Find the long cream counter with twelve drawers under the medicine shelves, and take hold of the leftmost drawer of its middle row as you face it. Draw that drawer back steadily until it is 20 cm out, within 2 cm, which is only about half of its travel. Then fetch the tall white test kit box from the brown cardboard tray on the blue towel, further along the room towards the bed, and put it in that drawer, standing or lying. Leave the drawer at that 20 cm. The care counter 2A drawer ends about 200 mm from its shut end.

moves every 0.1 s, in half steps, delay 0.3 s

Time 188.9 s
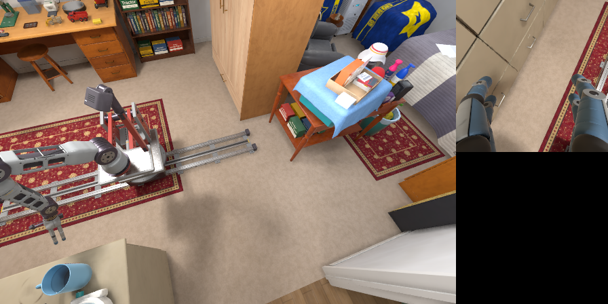C561 R243816286470586459427507568126t518426647i518574647m482574647r482426647e273669324

hold
R507504498504498499500t500504500i500496500m500496500r500504500
R516510497511498498500t500507500i500493500m500493500r500507500
R527522494522496493500t500510500i500490500m500490500r500510500
R539532492530494487500t500510500i500490500m500490500r500510500
R548538489532494481500t500509500i500490500m500490500r500510500
R550538490530496474500t500507500i500489500m500489500r500511500
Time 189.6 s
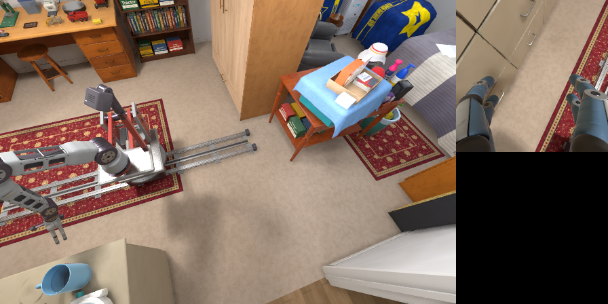C561 R245818285471589463427504568121t518432647i518568647m482568647r482432647e274669323

R541532493524498474500t500505500i500489500m500489500r500511500
R530524493514500477500t500505500i500489500m500489500r500511500
R523518493506500481500t500506500i500489500m500489500r500511500
R521516494505500480500t500507500i500489500m500489500r500511500
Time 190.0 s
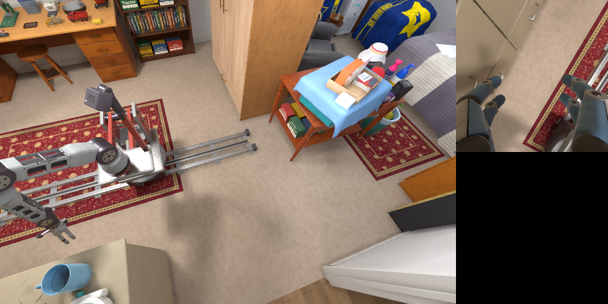C561 R255825284486597482425501566097t518443647i518555647m482555647r482445647e278672316

R518516496503502480500t500508500i500489500m500489500r500511500
R523520495503504473500t500509500i500489500m500489500r500511500
R532528494503506465500t500509500i500488500m500488500r500512500
R535532495499508460500t500509500i500495500m500495500r500505500
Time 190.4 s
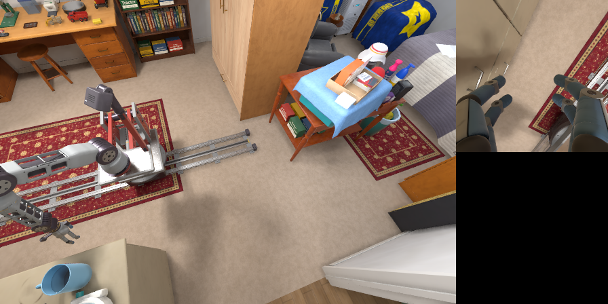C561 R260829283499599488425507566076t518450647i518542647m482542647r482458647e277676314

R534530495495508460500t500509500i500495500m500495500r500505500
R529528495492510461500t500510500
R529528495489512463500t500505500
R528526497487514464500t500505500
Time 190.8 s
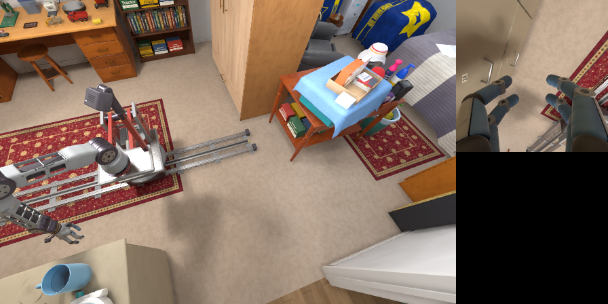C561 R267835282522597488432524570055t518461647i518532647m482532647r482468647e271682312

R528526497484514465500t500504498i500493498m500493498r500507498
R527526496483516464500t500503500i500499500m500499500r500501500
R527528496480518466500t500501500
R527528496479518469500
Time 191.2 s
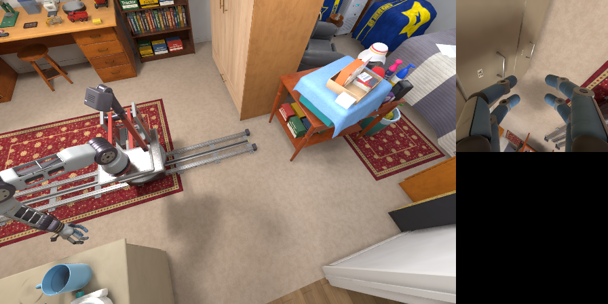C561 R274840281544587479447544572045t518469647i518530647m482530647r482470647e262692311

R529528495478520471500i500502500m500502500r500498500
R529528495477522473500
R531528496477522475500
R532528494475524479500
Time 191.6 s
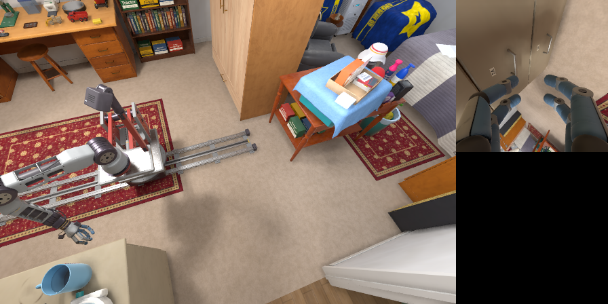C561 R280845280559572462468564570041t518471647i518528647m482528647r482472647e253704312

R534530493475526481500
R537532489474528485500
R540534488472528490500
R541534484471528499500
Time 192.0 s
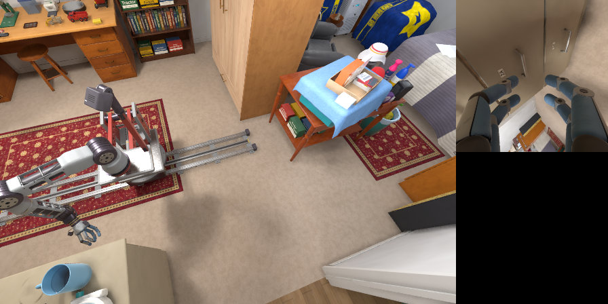C561 R286850278561554442490578562042t518471647i518529647m482529647r482471647e247719312

R543534481470528507500
R540530476471524516500
R534528474474520521500
R525520475478516522500
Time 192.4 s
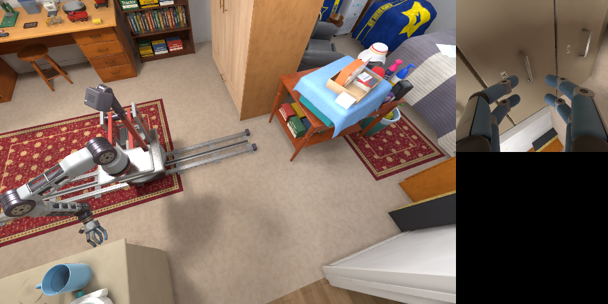C561 R294856274551538422505589546042t518471647i518529647m482529647r482471647e247738309

R520514479481512519500
R512506483487508514500
R506506487490504509500
hold
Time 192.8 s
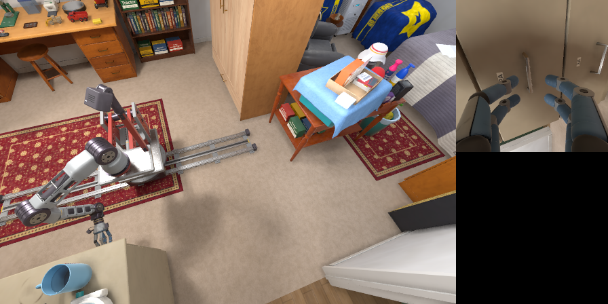C561 R300861269535529411497595530042t518471647i518529647m482529647r482471647e258752300

R503502499
R502498501499502502500
hold
R500500500500500500500
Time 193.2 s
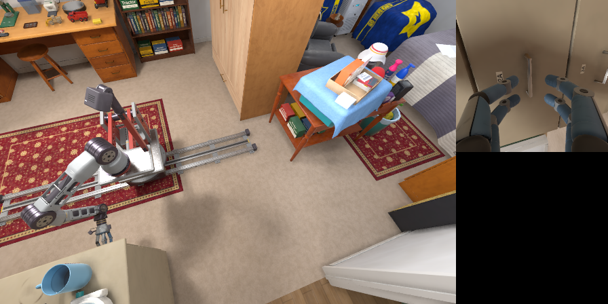C561 R301862267531526409492597525042t518471647i518529647m482529647r482471647e263756297

R501500490t500504500i500496500m500496500r500504500
R505500472t500505500i500495500m500495500r500505500
R509502455t500505500i500495500m500495500r500505500
R513504449t500505500i500495500m500495500r500505500
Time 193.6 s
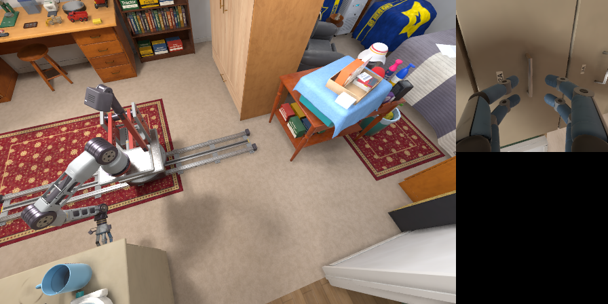C561 R301862267531526408492597525042t518471647i518529647m482529647r482471647e263756297

R513506456t500505500i500495500m500495500r500505500
R512508464t500505500i500495500m500495500r500505500
R508506475t500505500i500495500m500495500r500505500
R506504483t500505500i500495500m500495500r500505500
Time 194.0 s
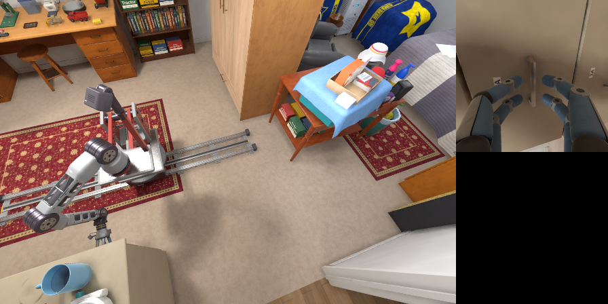C561 R303862258531526409492597524030t518478647i518523647m482523647r482477647e269755293

R503502492t500505500i500495500m500495500r500505500
R501502496t500505500i500495500m500495500r500505500
Rt500505500i500495500m500495500r500505500
Rt500505500i500495500m500495500r500505500
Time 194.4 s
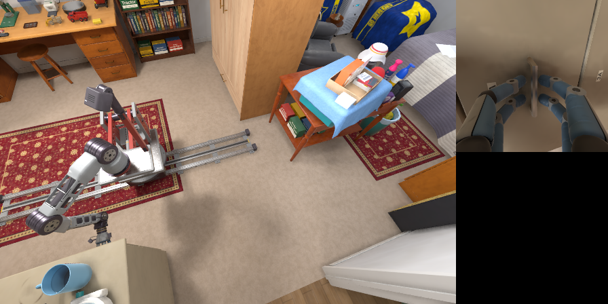C561 R304863253531526409492597525018t518484647i518518647m482518647r482482647e274755290

Rt500505500i500495500m500495500r500505500
Rt500505500i500495500m500495500r500505500
Rt500505500i500494500m500494500r500506500
Ri500494500m500494500r500506500
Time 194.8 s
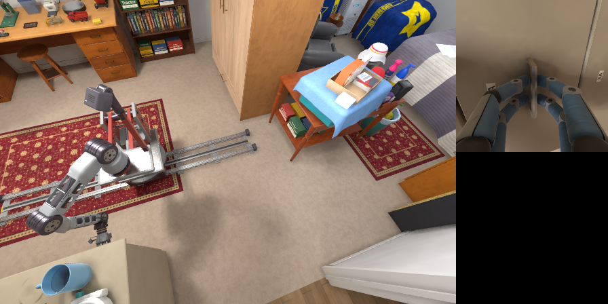C561 R304864253531526409492597525006t518490647i518512647m482512647r482488647e275755290

Rt500503499i500494498m500495498r500505498
R499500502t500511493i500482490m500483490r500516490
R497500508t500506496i500490494m500491494r500508495
R495500515t500502499i500496498m500496498r500502499
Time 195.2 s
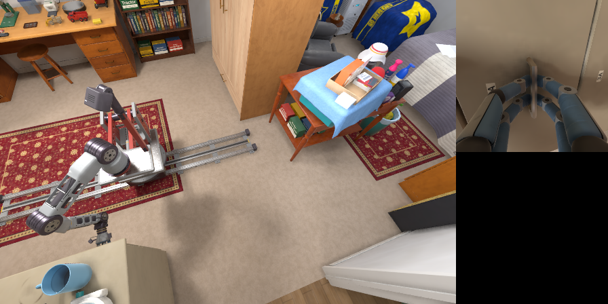C561 R304864253531526409492597525000t518494647i518508648m482507648r482493647e275755290

R490498528t500509496i500485492m500484492r500513493
R487498538t500519489i500472482m500472482r500526483
R483498549t500524484i500465475m500466475r500532477
R481500557t500521485i500467476m500466475
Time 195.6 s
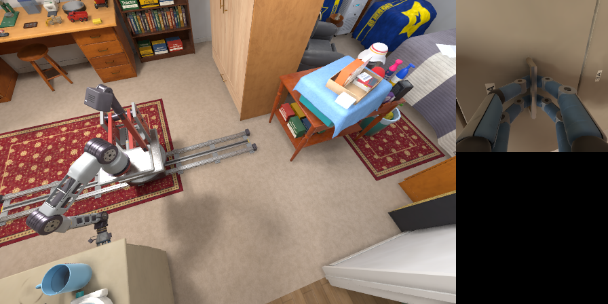C561 R304864254531526409492597524000t518496645i518506646m482506646r482496645e274756290

R477500566t500520486i500467476m500465475
R475502572i500464474
R475502574
R475502574
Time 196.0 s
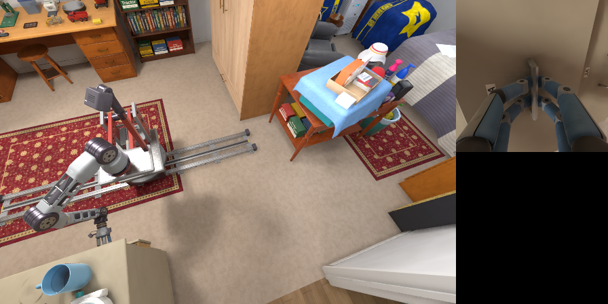C561 R301863263531526409492597524000t518500644i518506646m482506645r482498644e267757295

R475502574
R474502576
R475502574
R475502574
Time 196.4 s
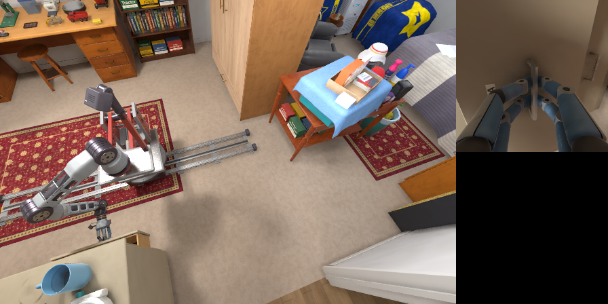C561 R296863277531526408492597524000t518499644i518506647m482506646r482497644e254760305

R477502566
R479502561
R481502549
R485502539
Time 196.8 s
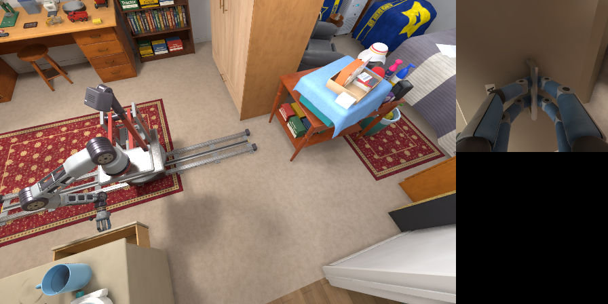C561 R292863291531526408492597524000t518499644i518505646m482506646r482497644e240762321

R490502528
R494502519
R496502511
hold
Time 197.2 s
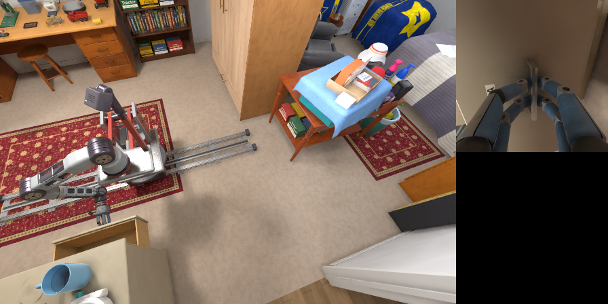C561 R289863299531525408492597524000t518499644i518505646m482506646r482497644e231764335

hold
hold
Rt500509495i500482489m500480489r500516492
R497502501t500496502i500502500m500500501r500497502
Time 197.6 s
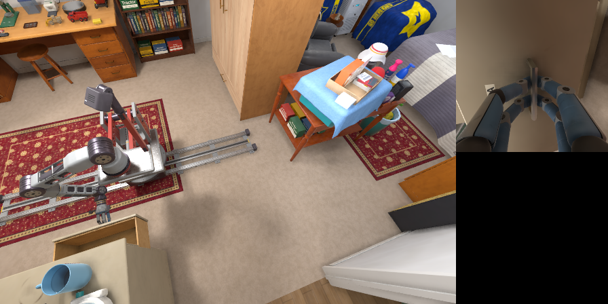C561 R289863301531525408492597524000t518499644i518505647m482506646r482497644e229764339

Rt500492502i500505500m500504500r500493502
Rt500489502i500508500m500507500r500490502
Rt500488501i500509499m500509499r500488500
Rt500488500i500511500m500512500r500487500
Rt500488500i500512500m500512500r500487500
Rt500488500i500512500m500512500r500487500
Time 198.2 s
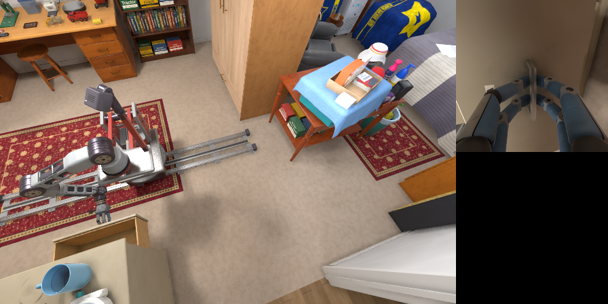C561 R288864301531526408492597524006t518489646i518511647m482511646r482490646e229764339

R499498504t500489500i500512500m500512500r500488500
R496496511t500489500i500512500m500512500r500488500
R491492527t500489500i500512500m500512500r500488500
R487486538t500489500i500511500m500511500r500489500
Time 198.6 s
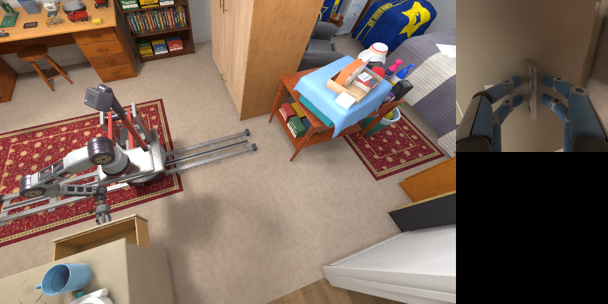C561 R288864301531525408492597524034t518475646i518524646m482525646r482475646e229764339

R485472550501502496500i500508500
R486456554501502492500
R495426545500498487500
R504400527499492485500
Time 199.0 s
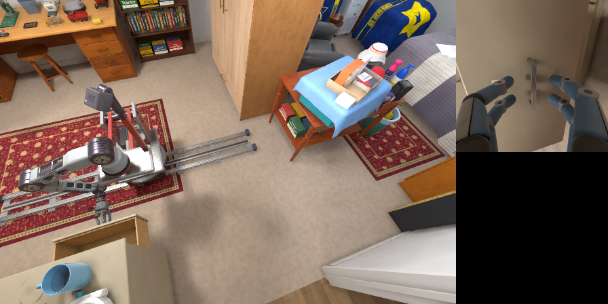C561 R286861307531526408492597524061t518461646i518538647m482538646r482461646e225763347

R512386508498484487500
R518384496497476490500
R522382486498470495500
R522382480501466498500
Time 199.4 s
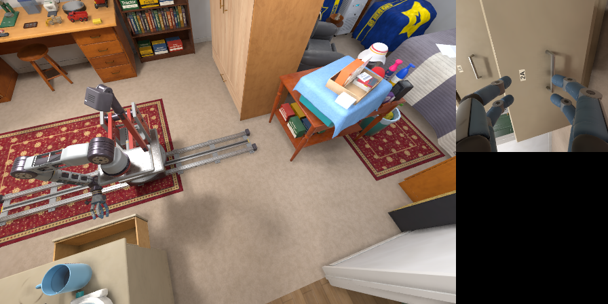C561 R286845314535523409500597524066t518459646i518541647m482540646r482459646e219751361

R523384476501462503500
R524386474500460506500
R525388475501460509500
R523392476502462513500
